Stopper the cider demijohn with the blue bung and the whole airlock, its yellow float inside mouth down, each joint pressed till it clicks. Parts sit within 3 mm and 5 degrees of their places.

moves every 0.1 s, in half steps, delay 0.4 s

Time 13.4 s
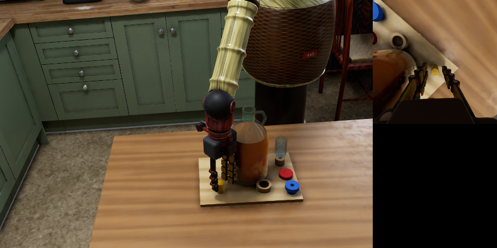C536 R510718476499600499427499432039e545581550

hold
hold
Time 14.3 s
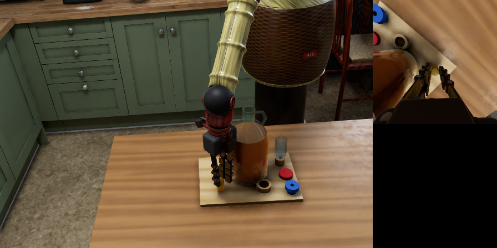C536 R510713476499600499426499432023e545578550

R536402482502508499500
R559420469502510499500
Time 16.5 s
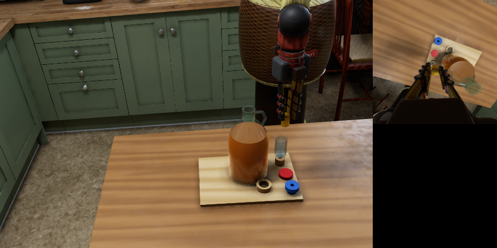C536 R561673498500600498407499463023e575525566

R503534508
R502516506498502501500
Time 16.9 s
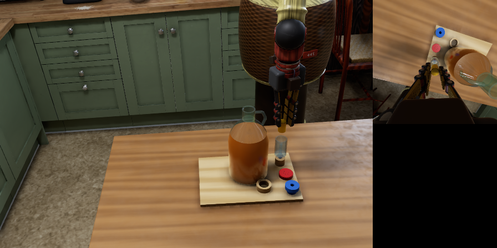C536 R560686504500600500405500468023e573532564

R501496502
hold
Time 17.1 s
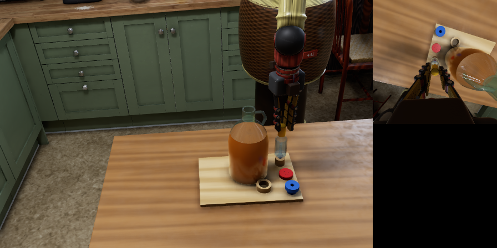C536 R560689504500600500405500468023e573533563

hold
R501504502
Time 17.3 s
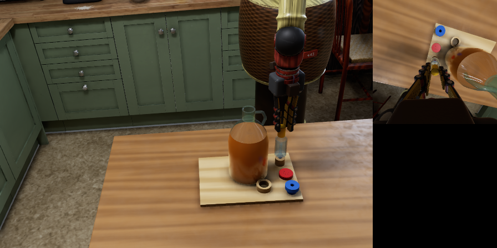C536 R560689504499600500405499469023e573533563

R503510500
R503516500
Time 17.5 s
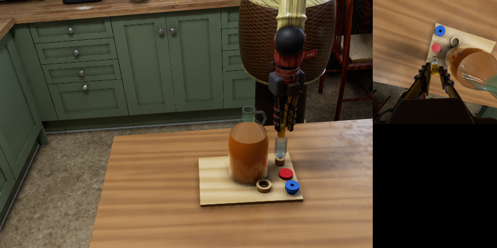C536 R560689504499600500405499468023e573533563

R501518502
R501522504
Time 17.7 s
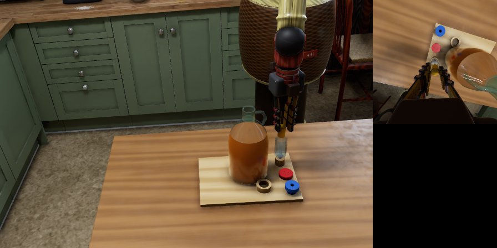C536 R560689504499600500405499468023e573533563

R501522504
R502520503
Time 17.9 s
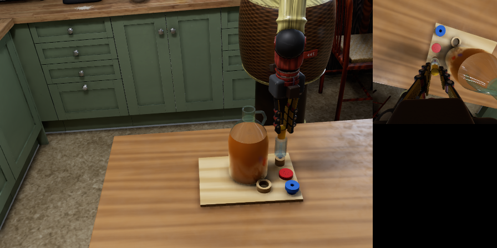C536 R560692504499600500405499468023e573535562

R501516502
R501508502
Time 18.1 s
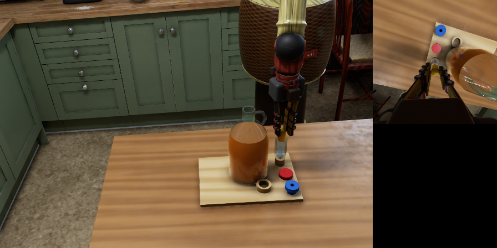C536 R560694504499600500405499468023e572537561

hold
hold
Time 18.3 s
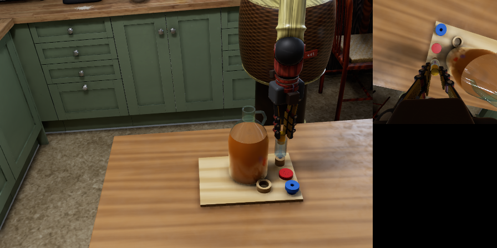C536 R560697504500600500405500468023e572539560

hold
R501496502500500500517
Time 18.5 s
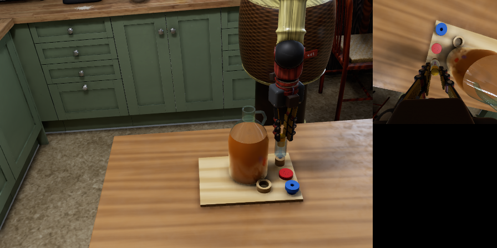C536 R560699504499600500405499468023e572541559

hold
hold
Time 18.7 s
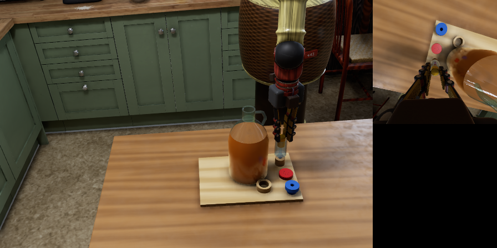C536 R560699504499600500405499468023e572541559

hold
hold
hold
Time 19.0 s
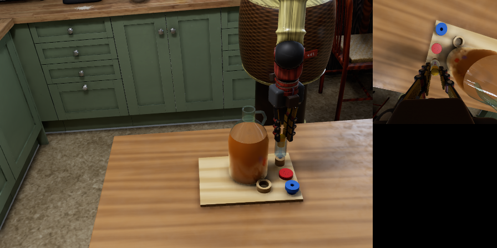C536 R560699504499600500405499468023e572541559

hold
hold
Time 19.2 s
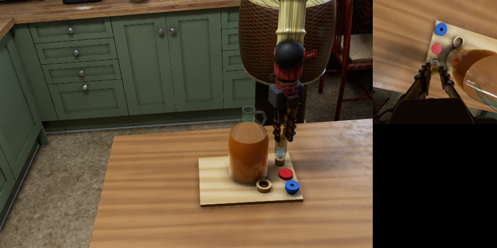C536 R560699504499600500405499468027e572541559

hold
hold
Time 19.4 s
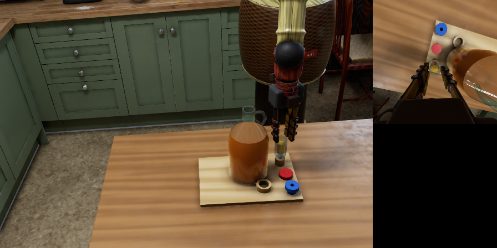C536 R560699504499600500405499468040e572541559

R506500491500508500518
R511504480500516500500
R515514472500524500500
R516522467499530498500
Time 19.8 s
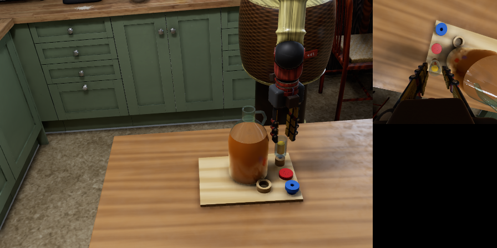C536 R560699504499600500405499468040e572541559

R514530468499532498500
R510534469498534501500
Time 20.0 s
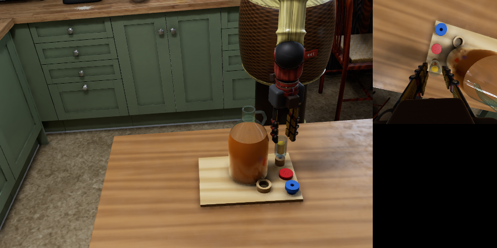C536 R561699502500600500404500472040e573542558

R504536475498534501500
R497538482497532500500
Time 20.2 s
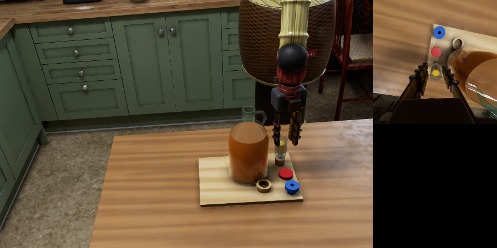C536 R563701499500600500402500482045e574546555

R491534491497526500500
R489526498498520501500
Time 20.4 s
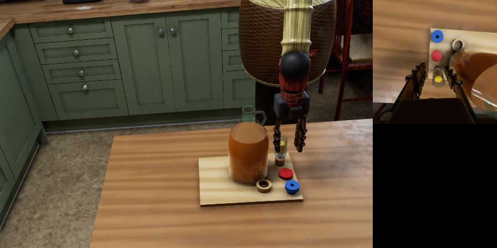C536 R564705495500600500400500495058e574551553

R493512500498512501500
hold
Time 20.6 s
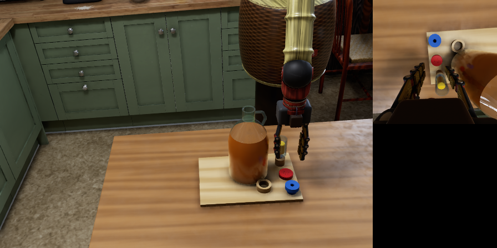C536 R564710492500600500400500507058e574555551

hold
hold
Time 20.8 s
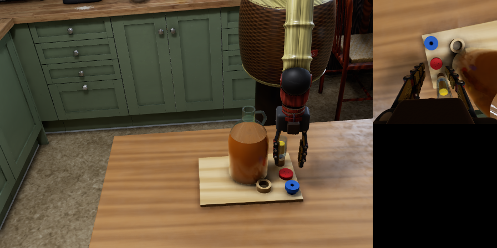C536 R563713491500600500401500515058e573557550

R502510503
R501526502
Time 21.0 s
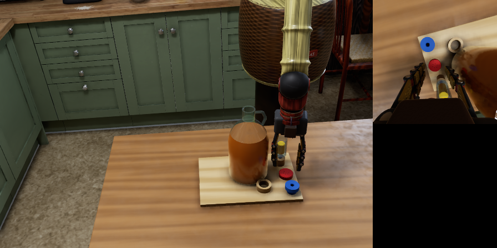C536 R562715491500600500402500520058e573559550

R500532503
R501528502
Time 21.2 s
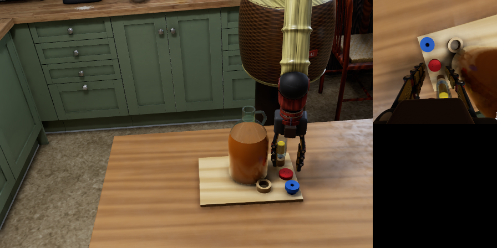C536 R562715491500600499402500520058e573559550

R502524503
R502518503
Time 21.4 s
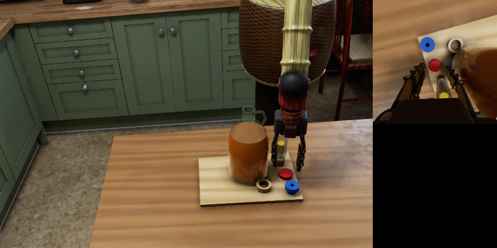C536 R562717491500600500402500520058e573562549

hold
R500498503
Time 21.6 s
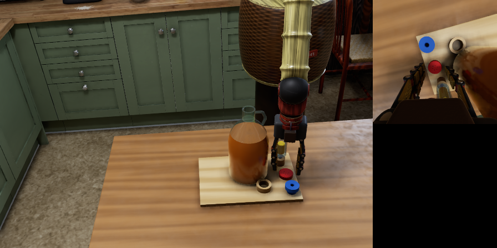C536 R562721491500600500402500520058e573565548

R500496503500500500475
hold
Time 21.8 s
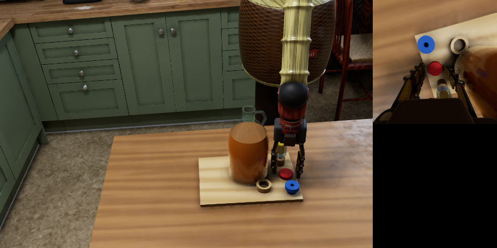C536 R562724491500600500402500520058e573566548

hold
hold
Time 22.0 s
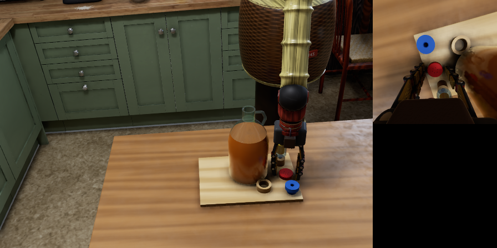C536 R562725491500600499402500520058e572567548

hold
hold
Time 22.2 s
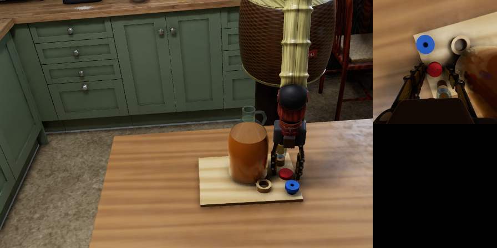C536 R562725491500600500402500520058e572567547

hold
hold
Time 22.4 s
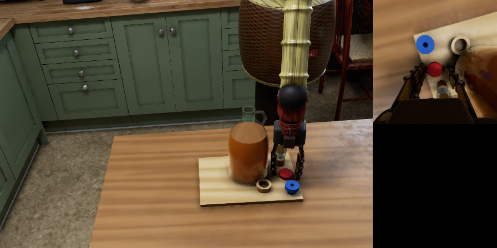C536 R562725491500600500402500520056e572567547

hold
hold
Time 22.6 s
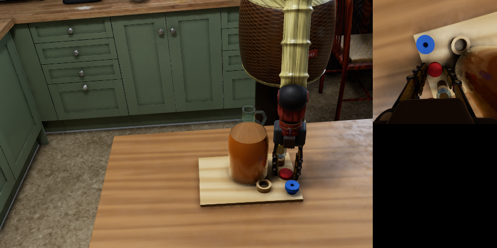C536 R562725491500600500402500520045e572567547

hold
hold
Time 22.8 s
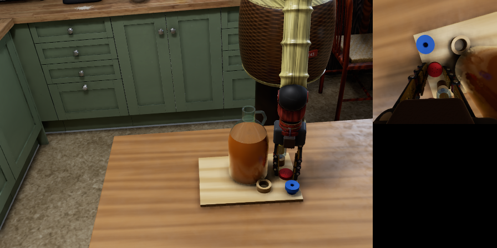C536 R562725491500600500402500520044e572567547

R504482502500502500500
R508464501500504500500
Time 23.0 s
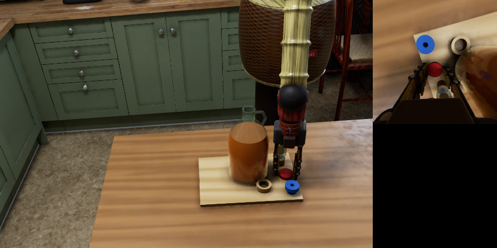C536 R562725491500600500402500520043e572567547

R518438497500510500500
R525420497500516500500
R530406498500520500500
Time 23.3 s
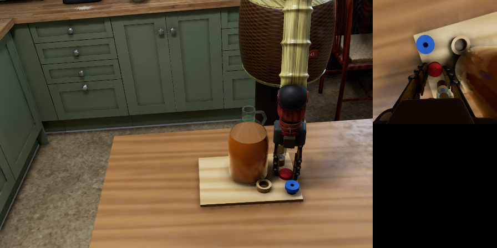C536 R562725491500600500402500520043e572567547

R529402507502520499500
R512406524502520499500
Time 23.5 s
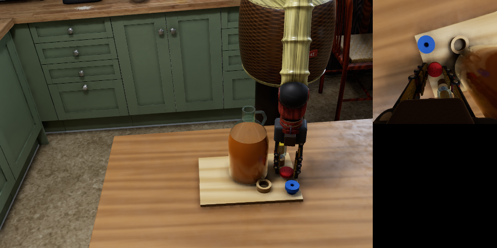C536 R563720491500600499403500522043e574561549

R490420546502522499500
R466456563502522499500
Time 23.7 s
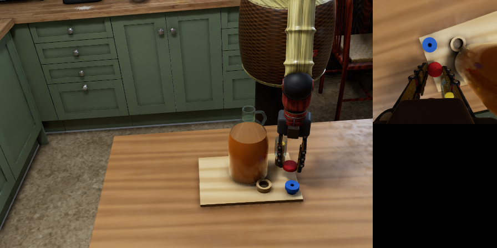C536 R566713490500600499404500527043e575557550

R454490566502520499500
R462512551503514500500
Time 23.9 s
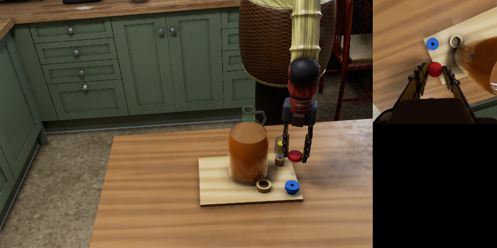C536 R569700491500600499407500536043e578544555

R479516529501508502500
R493512515501504502500
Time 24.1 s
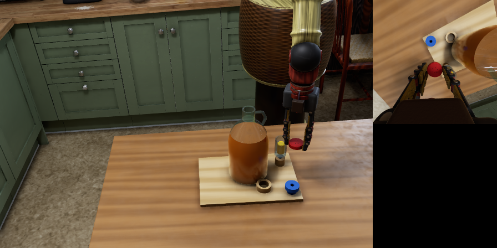C536 R567693496500600498410501544043e576538559

hold
hold
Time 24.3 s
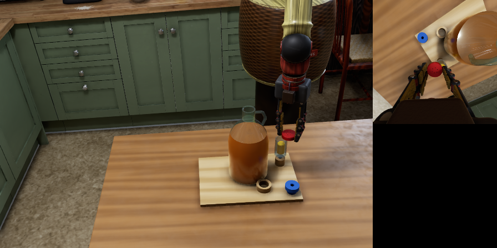C536 R562693503501600499413501550043e573537561

hold
hold
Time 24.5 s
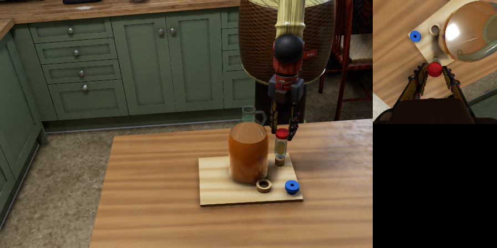C536 R560695505500600499415500552043e572538561

hold
R500502500
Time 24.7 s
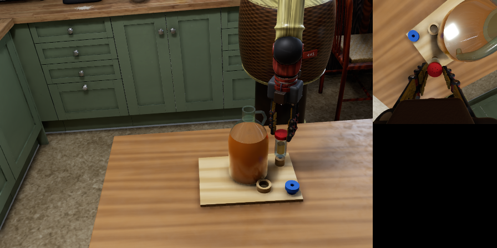C536 R560696505500600500415500552043e572538561

R500510503
R500516503
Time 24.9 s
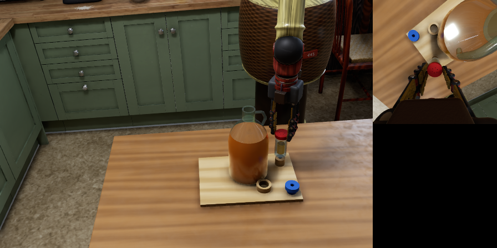C536 R560696506500600500415500552043e572538561

R500518503
R501514504
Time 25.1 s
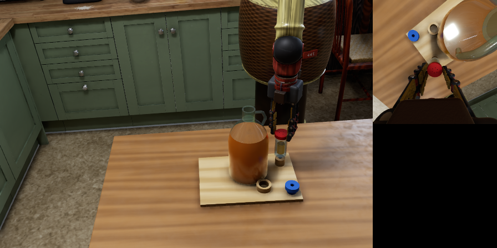C536 R560696506500600500415500552043e572538561

R502514506
R501516504498500501500
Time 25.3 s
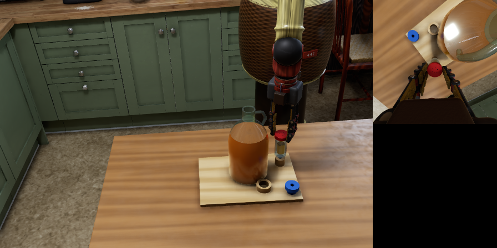C536 R560697506500600500415500552043e572539560

R503514505
hold
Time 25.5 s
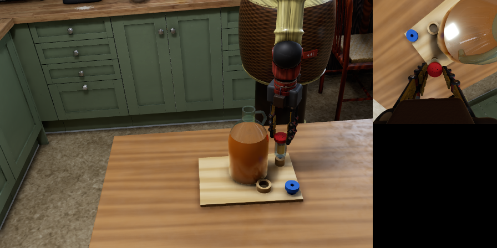C536 R560699505500600500415500552043e571541559

hold
R502510506
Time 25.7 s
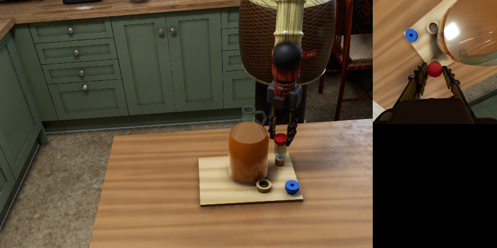C536 R560701506500600499415500552043e571542559

R502508506
R502506506
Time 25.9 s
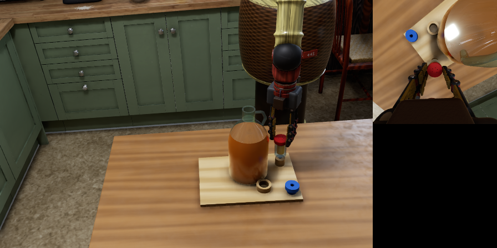C536 R560701506499600499415500552043e571542559

R501504504
hold
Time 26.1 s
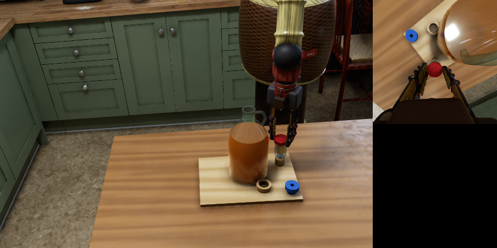C536 R560701506499600499415500552043e571542559

R502502506
hold
